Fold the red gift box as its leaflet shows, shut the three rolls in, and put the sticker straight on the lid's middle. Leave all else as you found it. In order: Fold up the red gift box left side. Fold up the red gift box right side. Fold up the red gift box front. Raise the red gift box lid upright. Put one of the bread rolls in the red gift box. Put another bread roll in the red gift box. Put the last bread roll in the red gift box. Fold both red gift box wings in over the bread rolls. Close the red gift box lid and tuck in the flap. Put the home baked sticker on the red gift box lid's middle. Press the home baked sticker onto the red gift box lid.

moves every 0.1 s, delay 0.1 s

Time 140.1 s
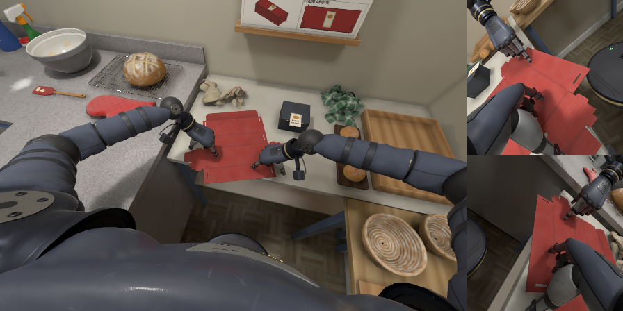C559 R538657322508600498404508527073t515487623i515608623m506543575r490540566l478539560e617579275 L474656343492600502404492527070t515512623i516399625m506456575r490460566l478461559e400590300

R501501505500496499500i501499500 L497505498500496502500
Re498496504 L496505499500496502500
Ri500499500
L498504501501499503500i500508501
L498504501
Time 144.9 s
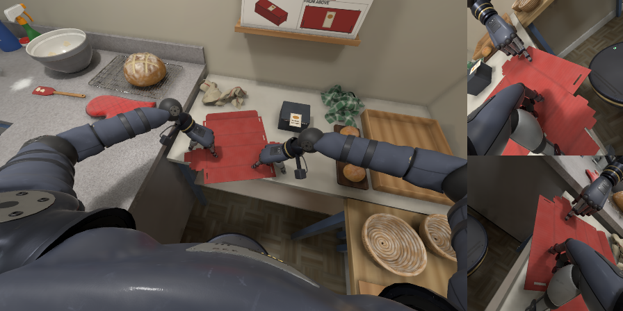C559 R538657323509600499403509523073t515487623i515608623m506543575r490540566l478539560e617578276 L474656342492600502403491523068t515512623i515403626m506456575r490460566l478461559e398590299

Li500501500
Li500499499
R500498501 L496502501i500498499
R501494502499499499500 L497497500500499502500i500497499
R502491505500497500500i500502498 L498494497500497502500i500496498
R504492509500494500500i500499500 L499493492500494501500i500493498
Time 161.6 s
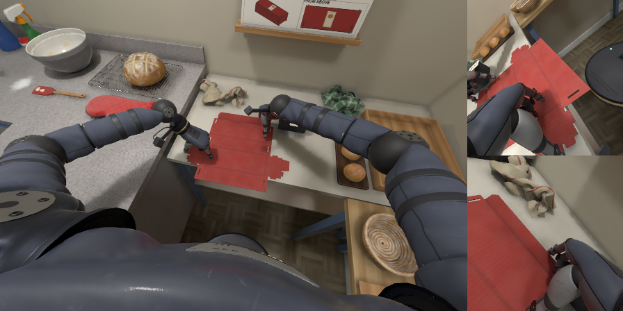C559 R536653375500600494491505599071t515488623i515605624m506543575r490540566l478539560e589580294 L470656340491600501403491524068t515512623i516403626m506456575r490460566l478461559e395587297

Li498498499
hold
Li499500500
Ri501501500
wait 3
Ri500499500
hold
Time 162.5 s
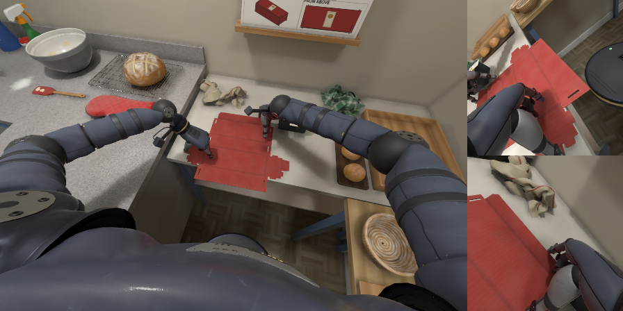C559 R536653375500600494491506599072t515488623i516607623m506543575r490540566l478539560e589580294 L470656340491600501403491524068t515512623i515403626m506456575r490460566l478461559e395587297

Li499501500
Ri500499500
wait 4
Ri501501499 Li498502500
Ri501501499
Ri501502499 Li498502501
hold
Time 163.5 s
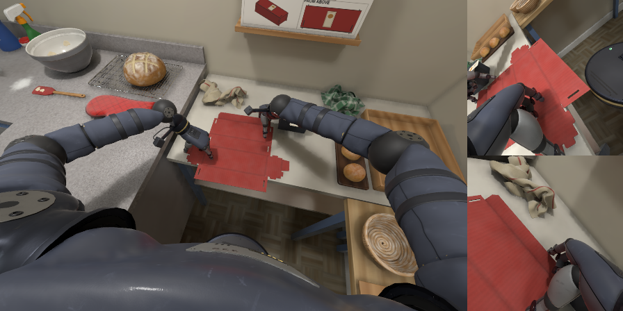C559 R536653375500600494491505599071t515488623i515605624m506543575r490540566l478539560e589580294 L470656339491600501403491524068t515512623i515403626m506456575r490460566l478461559e395587297

Ri500503498
Ri500503498 Li499498499
Ri501504498 Li499497498
Li499495498
R500496500i501504498 Li499493497
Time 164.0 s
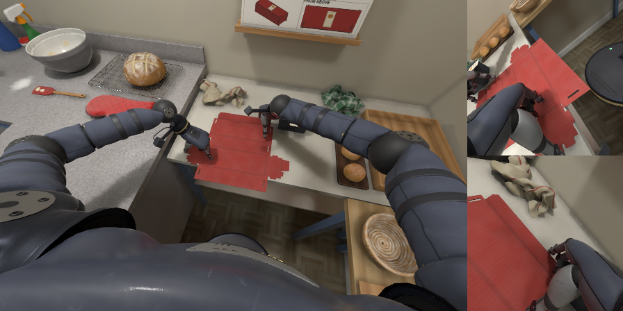C559 R536653375500600494491506599071t515488623i515606623m506543575r490540566l478539560e589580294 L470656339491600501403491524067t515512623i515404626m506456575r490460566l478461559e395587297

R500486499500499500500 Li499491497
R499480493500497500500 Li499489496
R497482482500494500500i499501499e518488496 Li499489496
R494488469500491500500i499500500e523490492 L501500500t500487501i500505500
R492492459500488500500e527493488 L500494500500500500500t500483500i501511500
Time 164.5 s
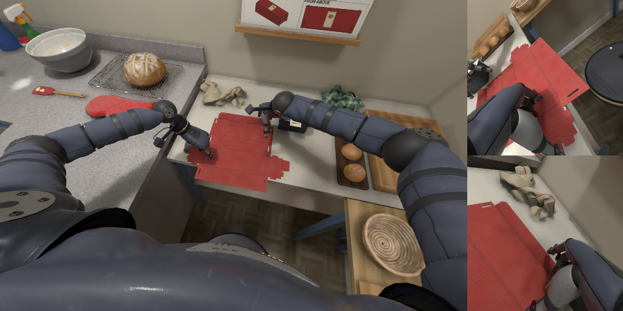C559 R535646369500600495485505599071t515488623i515605624m506543575r490540566l478539560e594577293 L470656340491600502403490523070t515512623i514398625m506456575r490460566l478461559e395587297

R492496454499486500500 L498492500500500498500t500485498
R495499457499485500500 L497494500500499496500t500490492i501506498
R498501464499484500500 L496498498499499495500i500508488
R502503471499482499500 L494500498498500494500i500505493
R505504476499481499500 L494502498498500493500t500498495i500503492
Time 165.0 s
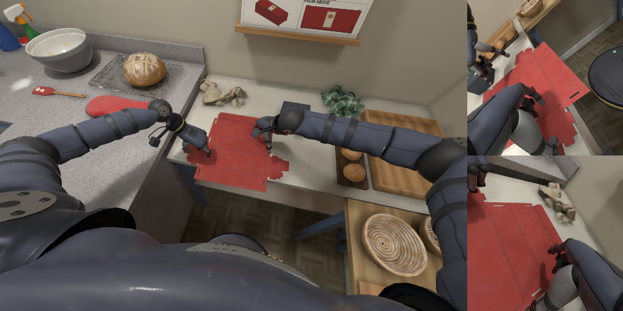C559 R533645348502600495459506591071t515488623i515606624m506543575r490540566l478539560e607575286 L469654339497600500403497523040t515491617i515416619m506456575r490460566l478461559e393586295

R506505479499481500500 L494502499499499493500t500495496i500500501m500500499
R506505480499481500500e511491494 L494502498499499493500t500492497i501505501m500500497r500499498l501500498
R505505481499481499500e510489495 L494502498498499493500t499500500i500501498m500500499r500499500l501500500
R505505482500482499500e508491496 L494503498498499493500m500500501
R504505482500482500500 L494502499499499493500r500500501l500500501
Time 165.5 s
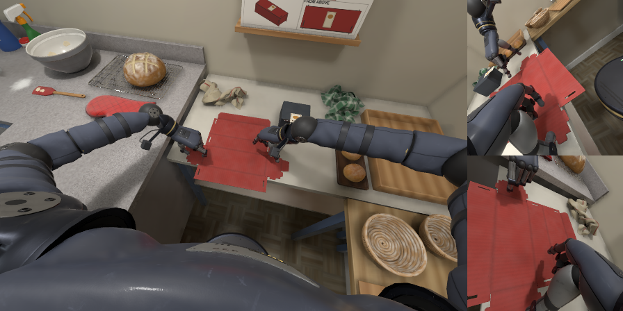C559 R536647337506600495430507571071t515488623i515606624m506543575r490540566l478539560e614571282 L466655338510599497403510521034t515487613i516419616m506456573r490459565l479461559e390586291

R504504482499481500500 L494502499499500492500t500502500
R504504482499481499500 L493502498498500492500
R503505482499481499500 L493502498498499493500
R503505483499481500500 L493503498498499493500
R502505484500482500500 L495502499499499495500
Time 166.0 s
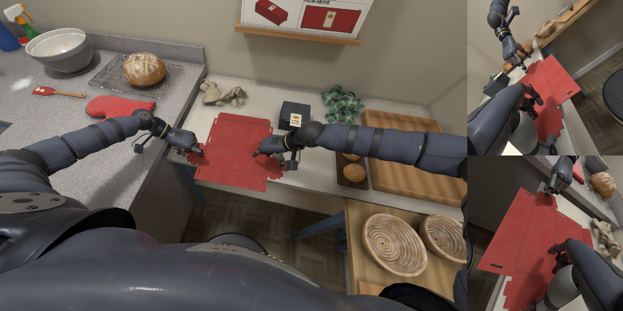C559 R537650327508600497410509543071t515488623i515606624m506543575r490540566l478539560e617568280 L463656337523597495405524519038t515489613i515417614m506456574r490460566l479461559e388587287

R502506485500484499500
R501508488499487499500 L500500500500500499500
R501510493499492500500
R500511496500495500500
R500512498
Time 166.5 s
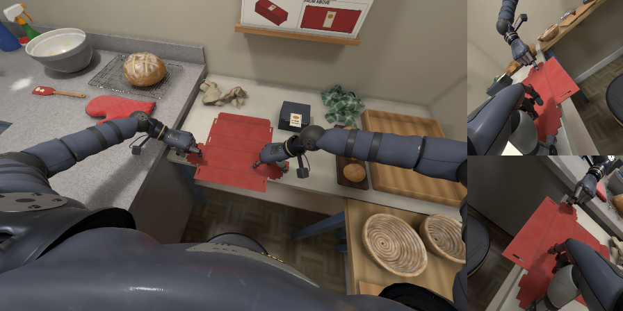C559 R538654321509600499403509521071t515488623i515606624m506543575r490540566l478539560e617570279 L462656337527596495406528519038t515489613i515417614m506456574r490460566l479461559e388588286

R500510499
R500505500
hold
Ri501500500
hold
Ri501500500 L500500500
hold
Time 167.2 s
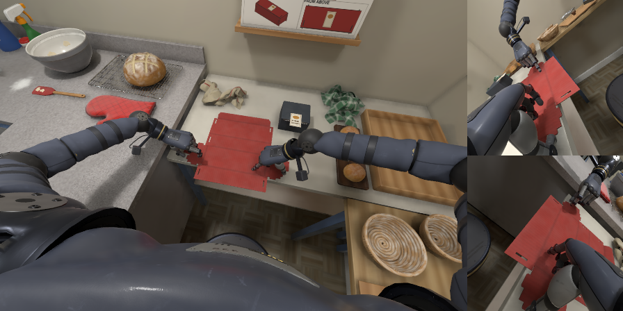C559 R538656321509600499402509519071t515488623i515605624m506543575r490540566l478539560e617572279 L462656337527596495406528519038t515489613i515417614m506456574r490460566l479461559e388588286

L500499498
hold
L499499499
hold
hold
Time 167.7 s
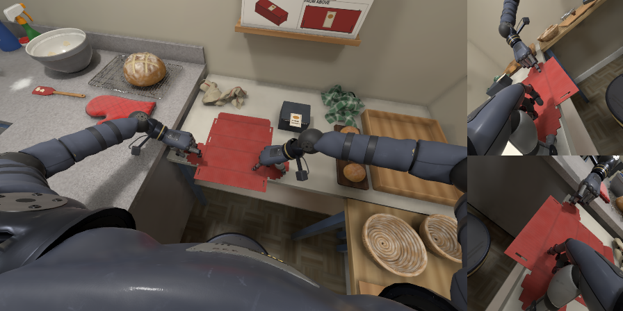C559 R538656321508600499402508519071t515488623i515605624m506543575r490540566l478539560e617572279 L462656336527596495406528519038t515489613i515417614m506456574r490460566l479461559e387588286

Ri500502499 L501500500
hold
hold
Ri501503499
hold
hold
Ri501503499
hold
hold
hold
R500502500
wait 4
Ri500501499
hold
hold
hold
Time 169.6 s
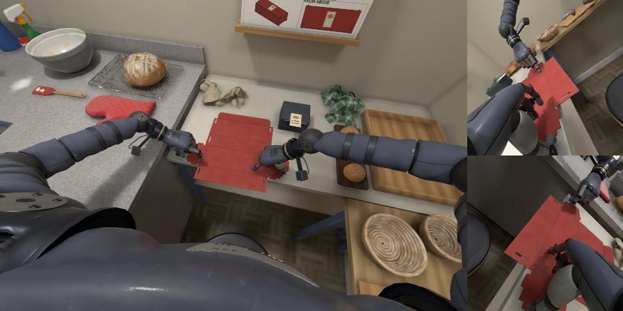C559 R538656321508600499402508520071t515488623i515605624m506543575r490540566l478539560e617572279 L462656336527596495406528519038t515489613i515417614m506456574r490460566l479461559e387588286

hold
L501504500
Ri500504498 L502508500
L504507500
L505502500
Ri500504498 L507502498
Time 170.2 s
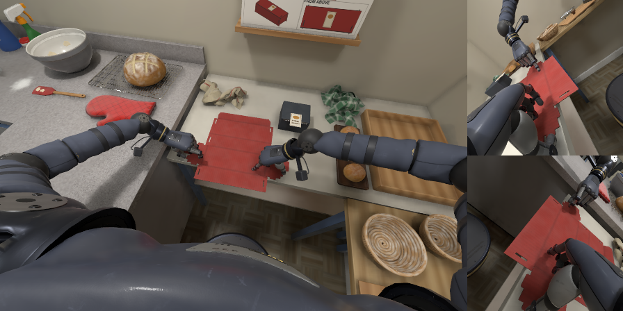C559 R538656321509600499402508519071t515488623i515605624m506543575r490540566l478539560e617572279 L463657336527596495406528519037t515489613i515417614m506456574r490460566l479461559e388589286

Ri500504498 L507502498
L506502498
Ri500506497 Lt500499500
L504502499t500498500
Ri501507496
L503501499499501498500t500497500
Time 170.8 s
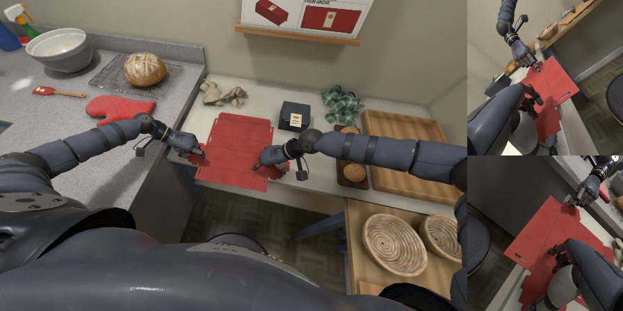C559 R538656321509600499402509519071t515488623i515604624m506543575r490540566l478539560e617572279 L465657336526596495406527519039t515491613i515417614m506456574r490460566l479461559e389589287

Ri501508496 L503500499499501496500
Ri501508496 L502499499498500495500
Ri501509496 L502498499498500495500t500496500
L502497499499500495500t500496499
L502496499499500494500t500495499
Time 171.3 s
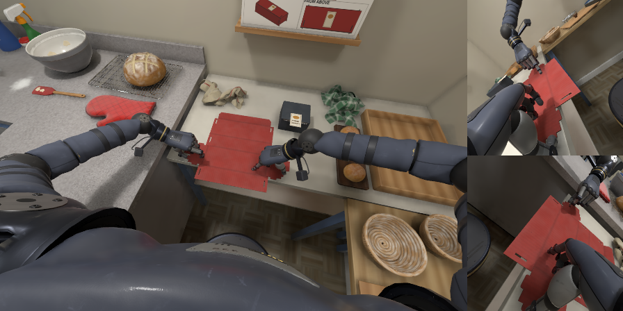C559 R538657321509600499402509520071t515488623i515606624m506543575r490540566l478539560e617572279 L464657336531595494407532519039t515491614i515417614m506456574r490460566l479461559e389590286

L500496499498500493500
L500495500498501492500
L500494500498500491500
Ri500505497 L500494500498500490500
L500494500498500490500
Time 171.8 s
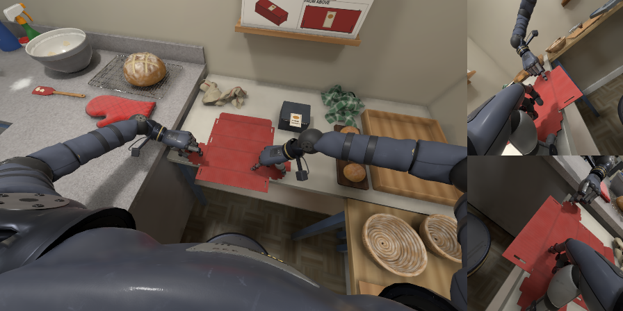C559 R538657321509600499402509520073t515488623i516609622m506543575r490540566l478539560e617572279 L465654336543590491412543518037t515489613i515417614m506456574r490460566l479461559e389591285

Ri500505497 L500493500498500491500
Ri500505497
Ri500504497 L502499500499500498500
hold
L502500499
